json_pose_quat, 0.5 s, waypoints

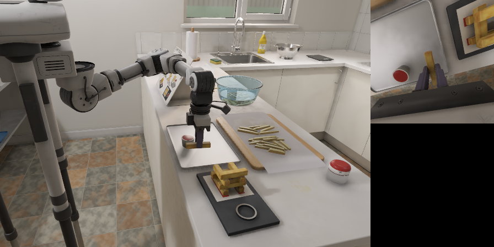R 593 -264 78, 0 0 -100, -27 -96 0, 17. Base. Camera 218 -951 542, 38 81 -45, 91 -41 3
{"arm": {"position": [0.593, -0.264, 0.078], "rotation": [0.002, -0.990, 0.138, -0.002], "gripper": 0.017}, "base": [0.000, 0.000, 0.000]}

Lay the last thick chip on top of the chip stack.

{"arm": {"position": [0.611, -0.364, 0.116], "rotation": [0.000, -0.996, 0.091, -0.004], "gripper": 0.015}}
